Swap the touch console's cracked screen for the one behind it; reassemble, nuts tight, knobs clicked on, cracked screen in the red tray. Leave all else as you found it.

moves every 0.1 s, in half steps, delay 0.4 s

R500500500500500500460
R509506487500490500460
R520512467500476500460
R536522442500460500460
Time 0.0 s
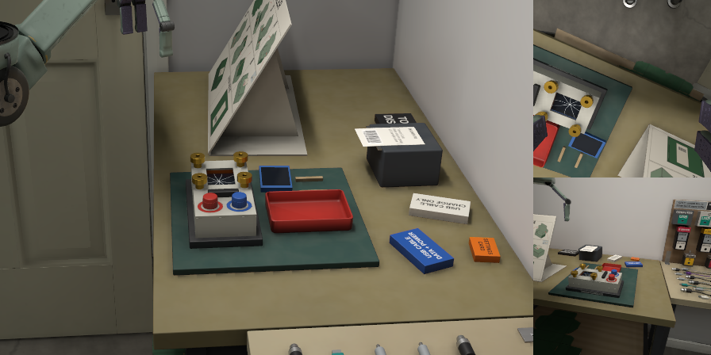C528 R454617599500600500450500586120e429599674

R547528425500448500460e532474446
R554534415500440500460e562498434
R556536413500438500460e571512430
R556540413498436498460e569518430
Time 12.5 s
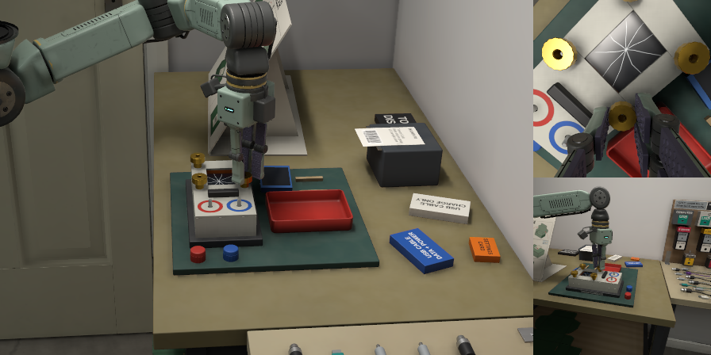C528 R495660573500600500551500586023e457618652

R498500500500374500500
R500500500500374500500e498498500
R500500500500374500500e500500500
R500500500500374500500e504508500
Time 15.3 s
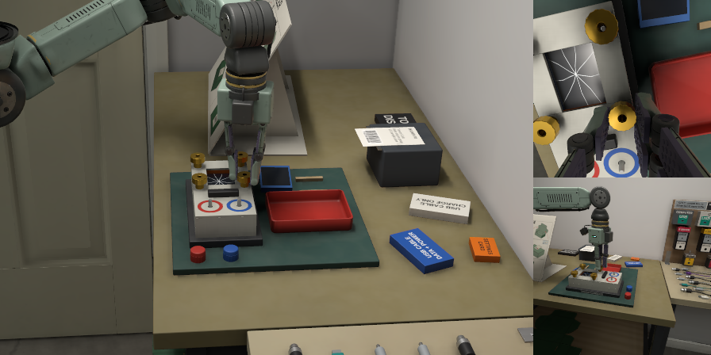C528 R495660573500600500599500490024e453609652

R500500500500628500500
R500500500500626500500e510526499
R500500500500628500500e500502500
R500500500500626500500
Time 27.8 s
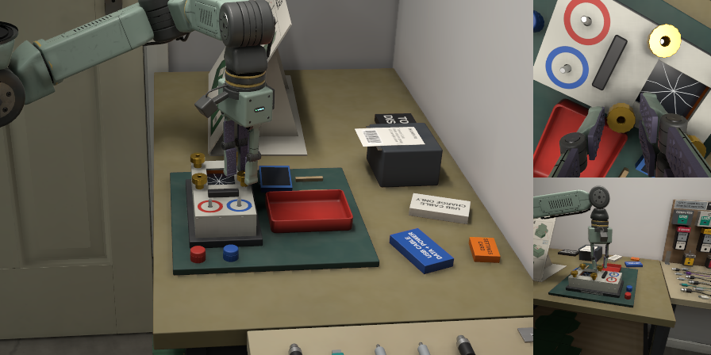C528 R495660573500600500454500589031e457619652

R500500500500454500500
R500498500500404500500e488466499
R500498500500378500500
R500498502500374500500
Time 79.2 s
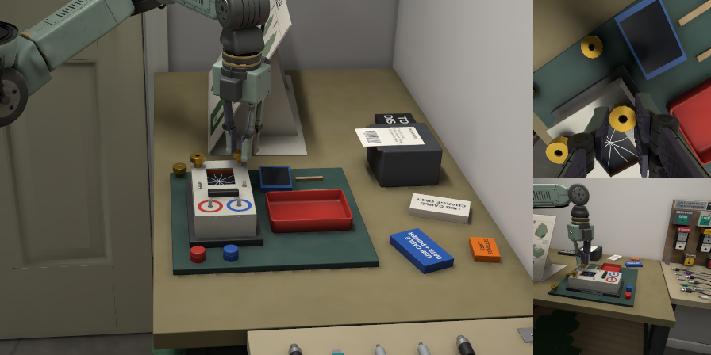C528 R493659592500600500597500476022e443608666

R500484500
R498468504500506500500
R487458521500542500500
R473464544500580500500
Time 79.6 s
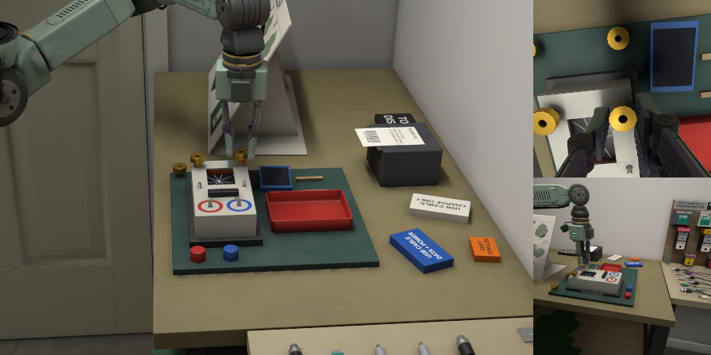C528 R493659592500600500600500500022e443610667

R462484566500604500500e472546556
R459508574500610500500e460544562
R468542556500614502500e465542552
R480568533502612502500e472526536
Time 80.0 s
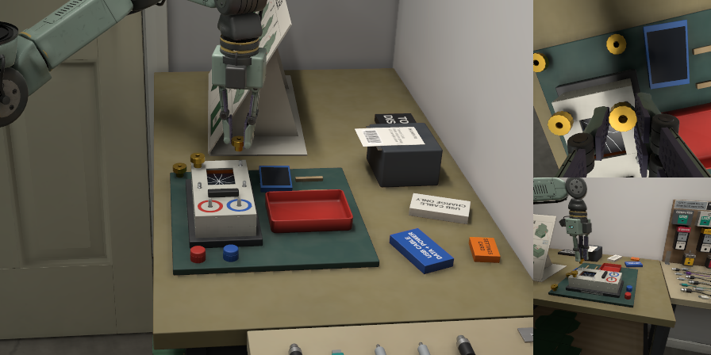C528 R490652596500600500596500472022e441609670

R491586513502602500500e488534523
R496586504500582500500
R498568500498548500500
R500542500500518500500
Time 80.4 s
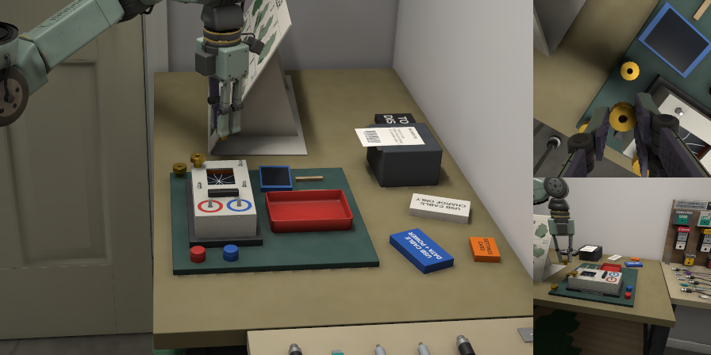C528 R484656607500600499556499417022e435616679

R500518500
R500508500500500500510
R500504500500502500500
hold
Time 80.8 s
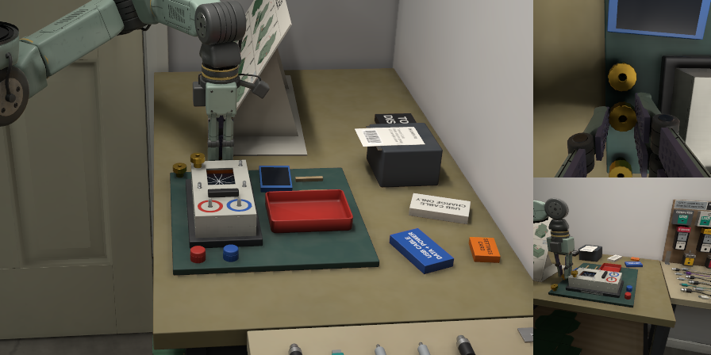C528 R483672608500600500512500401022e434625683

hold
hold
hold
hold
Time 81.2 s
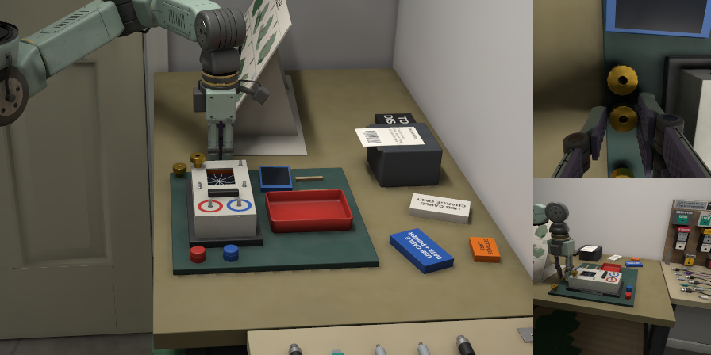C528 R483674608500600500510500401033e434626683

R500474500500506500500
R500448500500518500500
R500444500500554500500e494464494
R500456500500590500500e494468494
R500464500500610500500e492470495
R500468498500614500500e502490494
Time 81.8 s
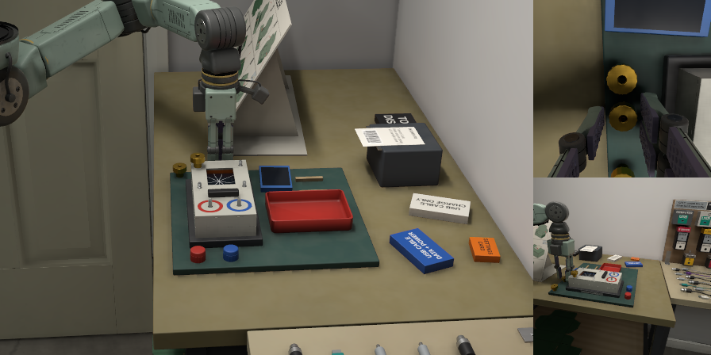C528 R483672608500600500509500400032e434626683

R498470496500616500500e500484494
R498474494500616500500e504492494
R497476492500614500500e501482492
R493480486500616502500e509494491
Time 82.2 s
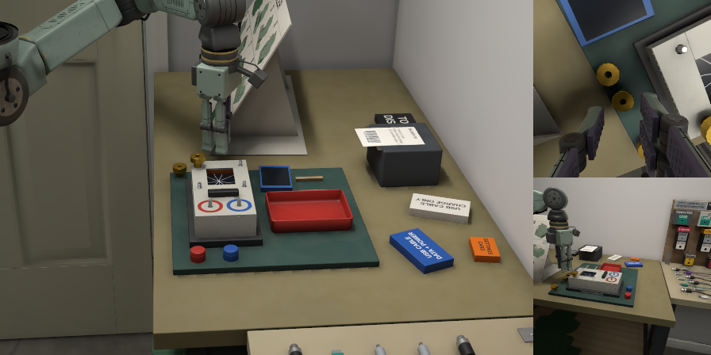C528 R483662608500600500457500410032e433619681

R491484483500614500500e507492490
R491488479500616500500e511498491
R490492475500616500500e511492487
R488496471500614502500e513494487
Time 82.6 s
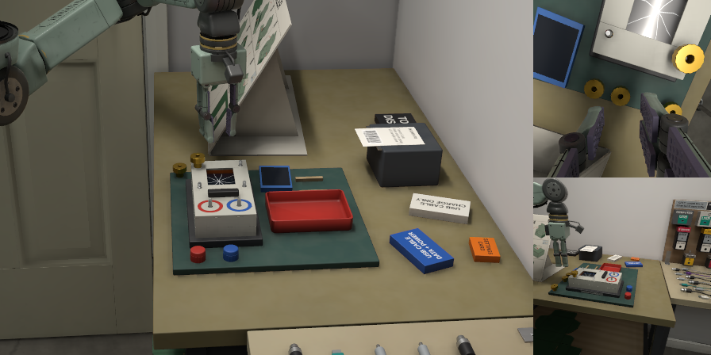C528 R482657607500600500405500470032e434617680

R486498471500616500500e517504487
R486500471500614500500e515502487
R486502469500614500500e517502485
R486502469500616500500e513496485
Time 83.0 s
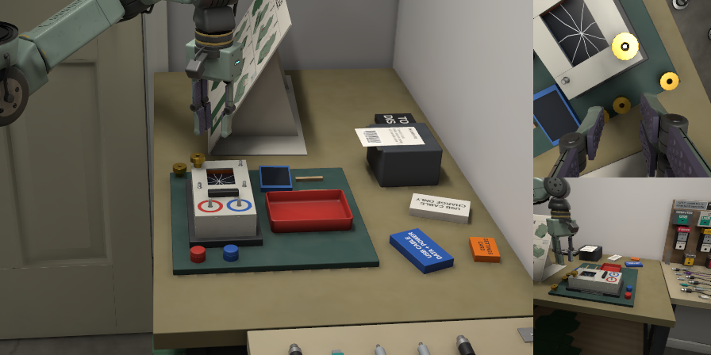C528 R481654603500600500412500548032e436616678

R486502471500614500500e519510487
R488504473500614500500e515502487
R489510477500612502500e517510489
R491512483500604502500e519524491
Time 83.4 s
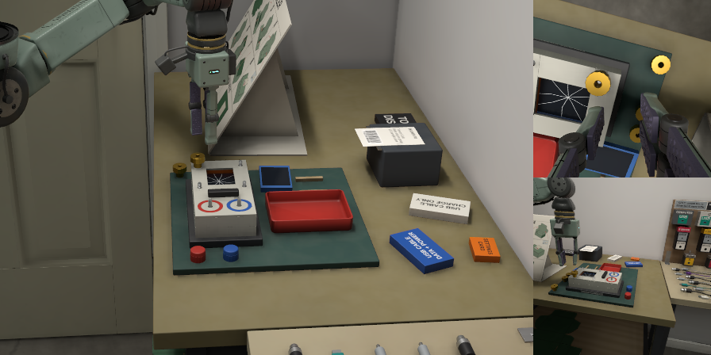C528 R477654596500600500485500599032e440615674

R497510492500566500500
R500504496500526500500
hold
hold
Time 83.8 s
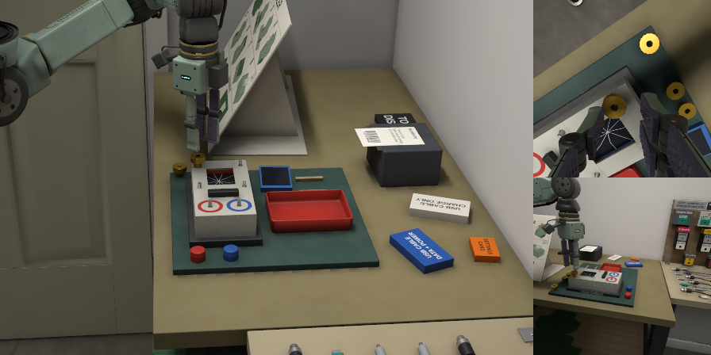C528 R475655591500600500553500585032e442616672

R500516500
R498528500500500500468
R498526500
hold
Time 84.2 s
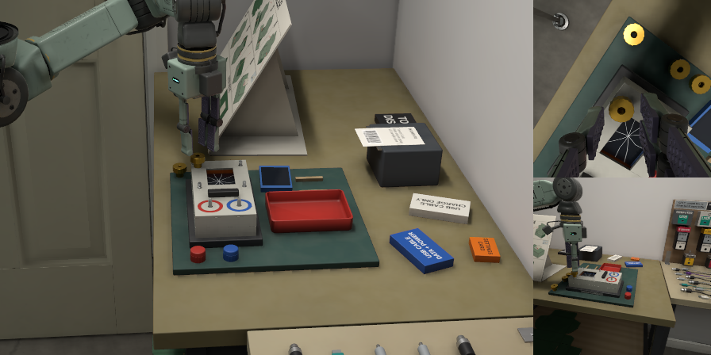C528 R474656590500600500575500566032e444620671

hold
hold
R500500500500450500500
R500500500500400500500
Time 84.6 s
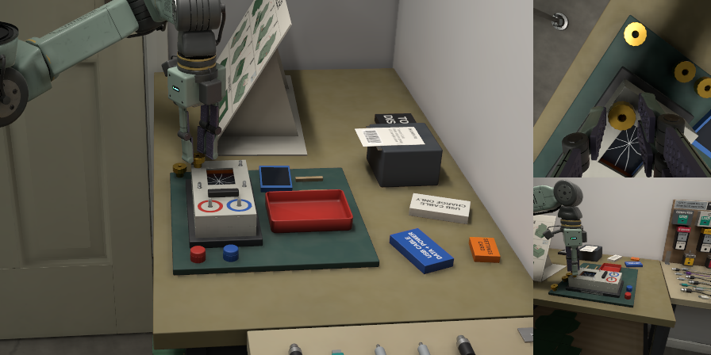C528 R474660590500600501575500566025e444622672

R500500502500374500500
R500500502500374500500
R498500502500374500500e478456499
R498500502502374500500e486472499
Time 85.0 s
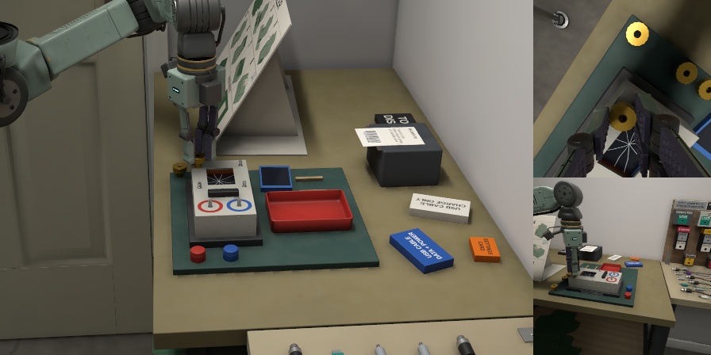C528 R474660590500600500568500573023e444621672

R498500500502376500500e498492498
R498500500502372500500e500498498
R498500500500376502500e500500498
R498500500500374502500e502502500
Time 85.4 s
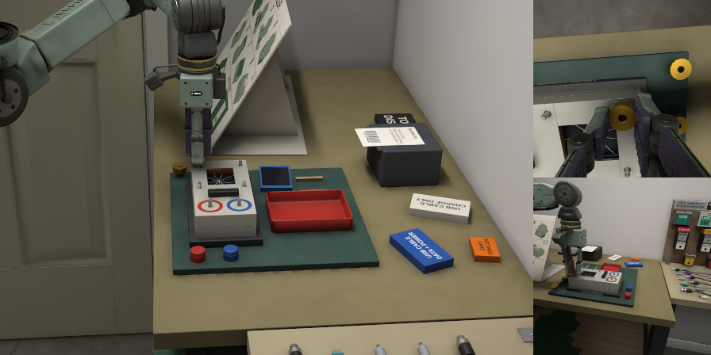C528 R474660590500600500485500599022e439611672

R498500500500374502500e502502500
R498500500500374502500e504504498
R498500500500374502500e502502498
R498500500500374502500e500498498
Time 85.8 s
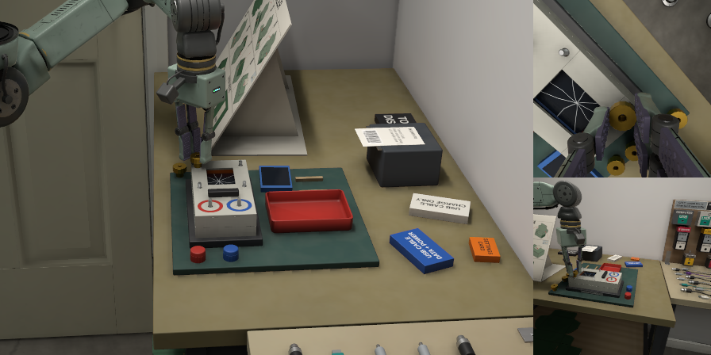C528 R474660590500600500414500551022e438610672

R500500500500372502500e500500498
R500500500500374502500e502502498
R500500500500372502500e502502498
R500500500500374500500e502502500
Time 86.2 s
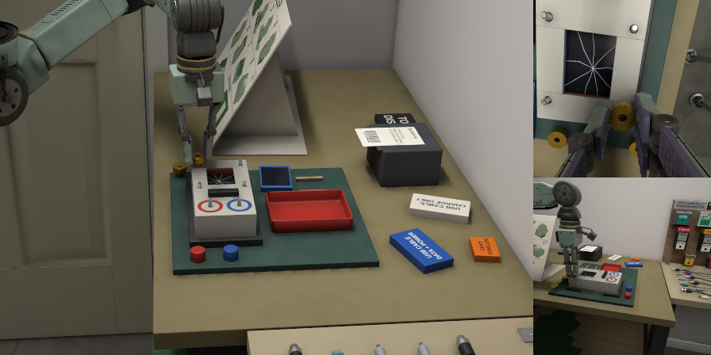C528 R474660590500600500406500465022e438610672

R500500500500374500500e500500500
R500500500500372500500e502504500
R500500500500372500500e500502500
R500500500500376500500e498496500
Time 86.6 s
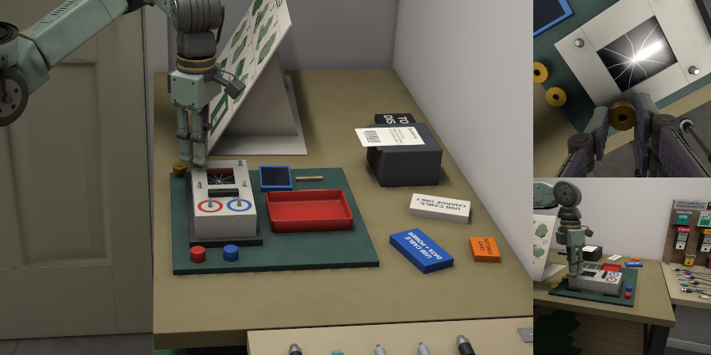C528 R474660590500600500469500405022e438610672

R500500500500376500500e500498500
R500500500500380500500e496492500
R500500500500422500500
R500500500500466500500
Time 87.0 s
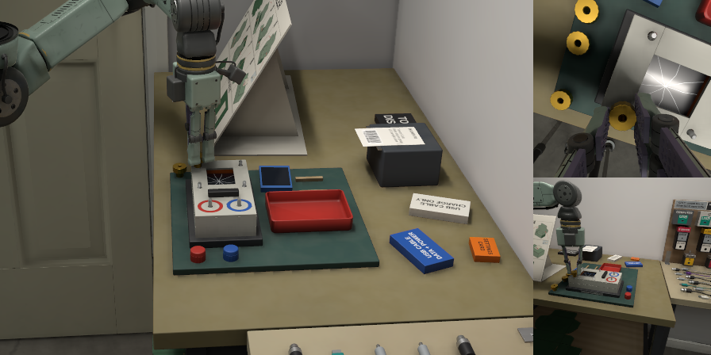C528 R474660590500600500555500417022e439610672

hold
hold
R500500502500502500510
R500500502500510500509
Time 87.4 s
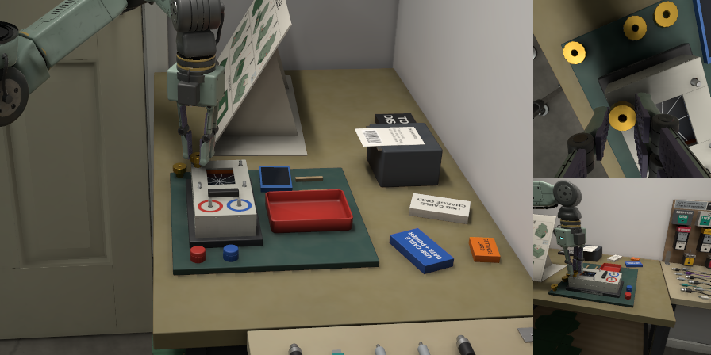C528 R474660590500600500597500477022e438608672

R500500500500550500500
R500500498500596500500e526548502
R502502498500622500500
R500500500500626500500
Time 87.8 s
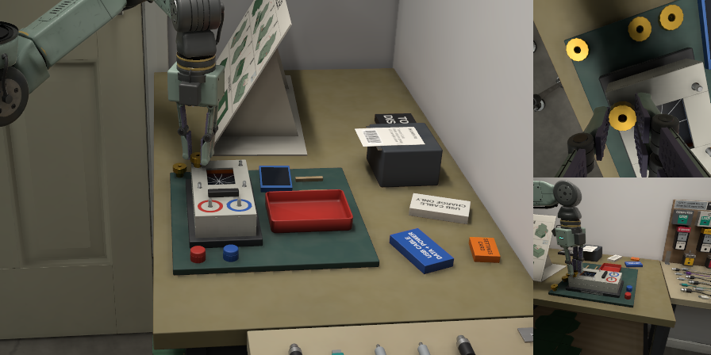C528 R474660590500600500598500479023e437608672

R500500500500626500500e510520499
R500500500500628500500e500498498
R500500500500626500500e500498498
R500500500500628500500e498496500
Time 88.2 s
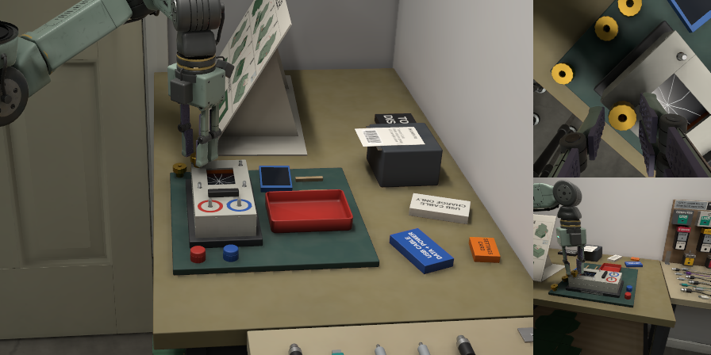C528 R474660590500600500572500430031e441616672

R500500500500626500500e500502502
R500500500500624500500e498496502
R500500500498626500500e498498502
R500500500500628500500e500500500
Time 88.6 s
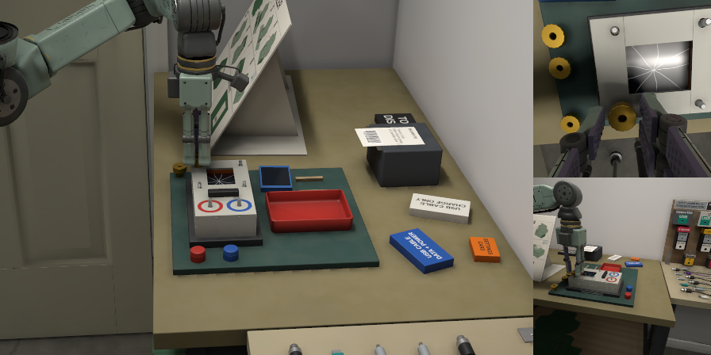C528 R474660590500600500491500400031e443618672

R500500500500626500500e498498502
R500500500500628500500e502504500
R500500500500626500500e498496502
R500500500500628500500e500500500
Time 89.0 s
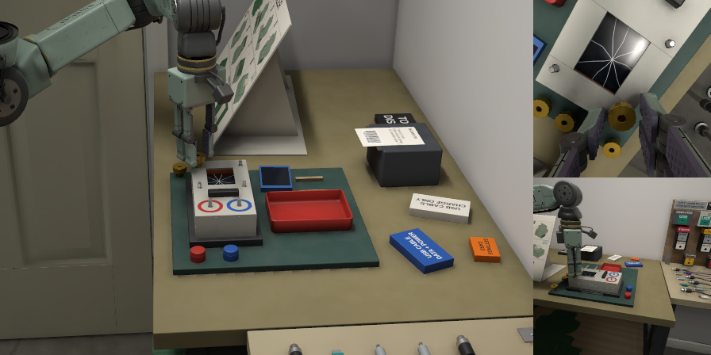C528 R474660590500600500417500444031e442618672

R500500500500628500500e498496500
R500500500500626500500e498496500
R500500500500626500500e502504500
R500500500500626500500e502504500
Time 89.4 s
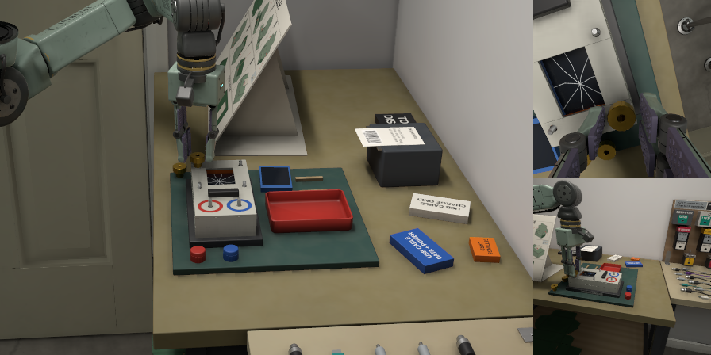C528 R474660590500600500404500529031e443618672

R500500500500626500500e504510500
R500500500500618500469e496494502
R500500500500578500500e494486500
R500500500500522500500
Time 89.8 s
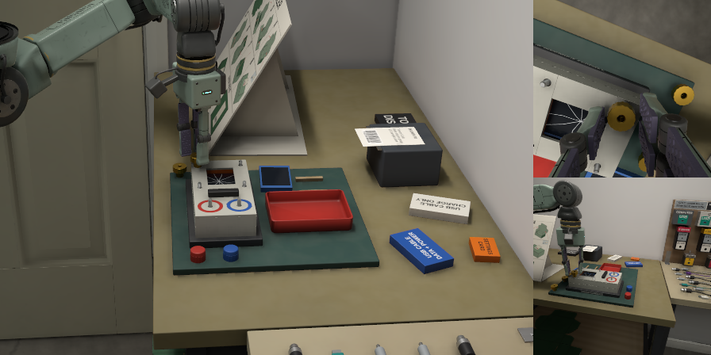C528 R474660590500600500464500593031e442618672

R500500500500454500500
R500500500500404500500
R500500502500380500500e478458499
R500500502500374500500e484472499
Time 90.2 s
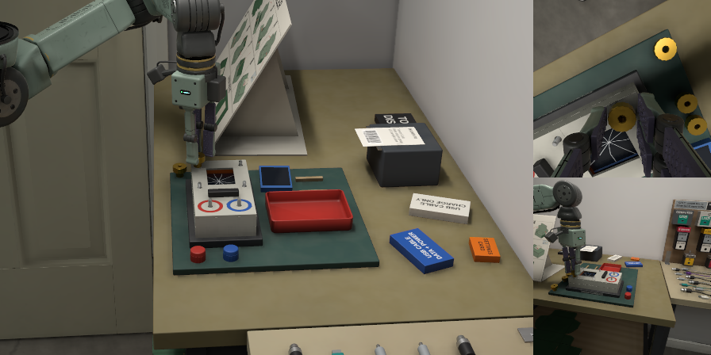C528 R474660590500600500538500593025e442617672

R500500502500372502500e496494500
R500500502500370502500e500500500
R498500502500374500500e502504500
R498500502502374500500e502502500
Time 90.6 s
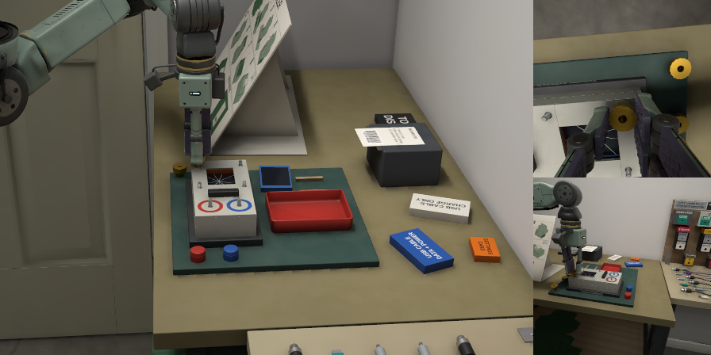C528 R474660590500600500476500597022e438610672

R498500500500374500500e500500500
R498500500500372502500e502502500
R498500500500374502500e500502500
R498500500500372500500e498498500
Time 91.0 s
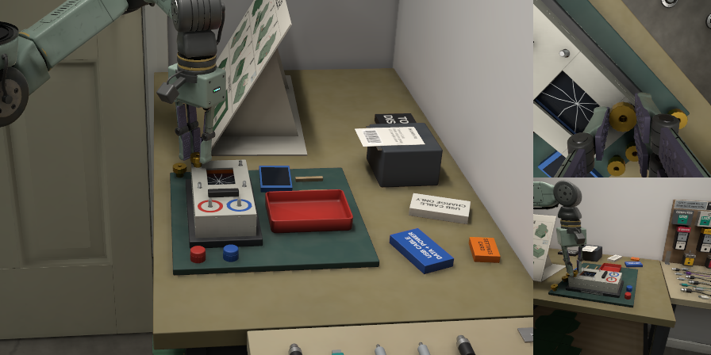C528 R474660590500600500414500551022e438610672

R498500500500374500500e500500500
R498500500500374500500e502502500
R498500500500374500500e502502500
R498500500500374500500e500502500
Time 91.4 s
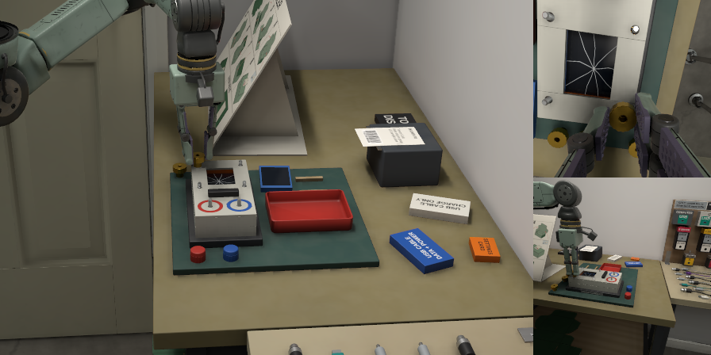C528 R474660590500600500406500465022e438610672

R498500498500372500500e500498498
R498500498500372500500e502502498
R500500498500374500500e502500500
R500500498500372500500e498496500
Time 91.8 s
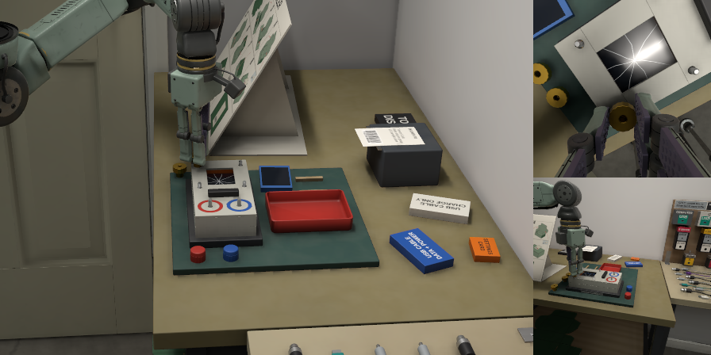C528 R474660590500600500468500405022e438610672

R500500498500374500500e500500500
R500500498500384500500e498496500
R500500500500424500500
R500500500500468500500
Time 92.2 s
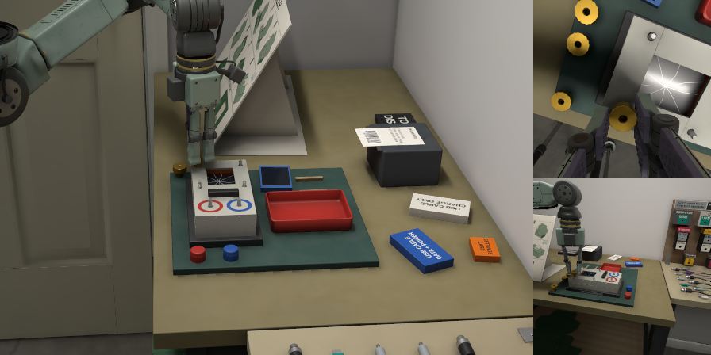C528 R474660590500600500554500416022e438610672

hold
hold
R500500500500500500510
R500500500500510500509
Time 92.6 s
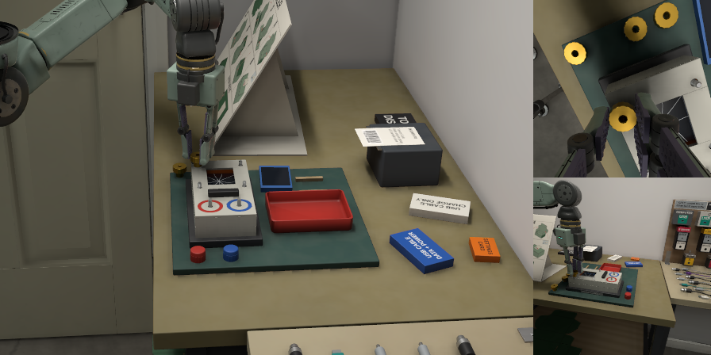C528 R474660590500600500597500477022e438608672

R500500500500552500500
R500500500500596500500
R502500498500620500500e530560502
R500500498500626500500e526550498
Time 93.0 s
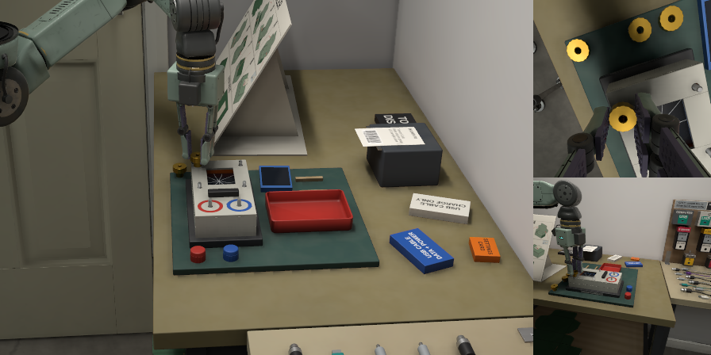C528 R474660590500600500598500479024e438608672

R500502500500628500500e512524499
R500500500500624500500e500500500
R500500500500628500500e500502500
R500500500500628500500e498496500
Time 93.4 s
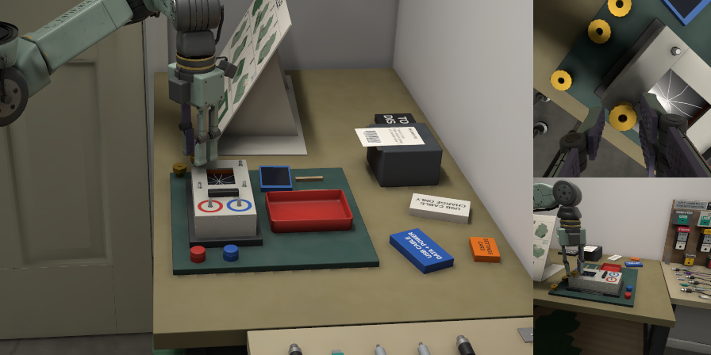C528 R474660590500600500563500423031e441615672

R500500500500628500500e502504500
R500500500500624500500e498494500
R500500500500626500500e498496500
R500500502500628500500e500498498
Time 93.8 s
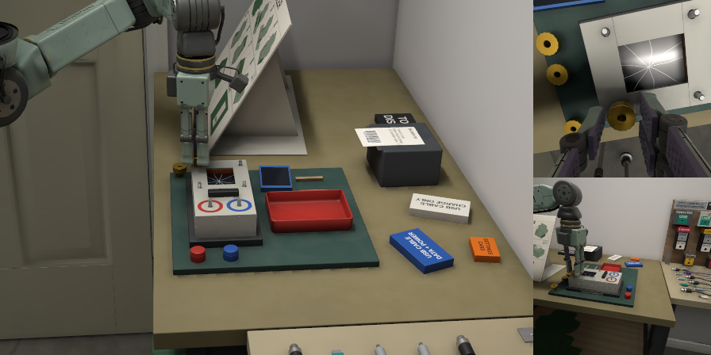C528 R474660590500600500480500402031e443618672

R500500500500626500500e498498502
R500500500500628500500e502504500
R500500500500626500500e498498502
R500500500500626500500e500500500
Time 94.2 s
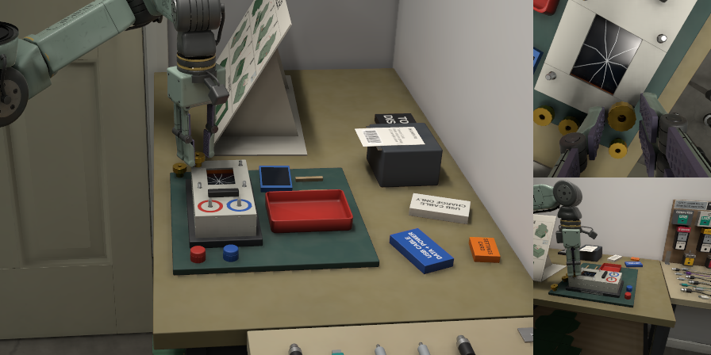C528 R474660590500600500411500454031e442618672

R500500500500626500500e500498500
R500500500500628500500e500498500
R500500500500624500500e502502498
R500500500500628500500e498496500
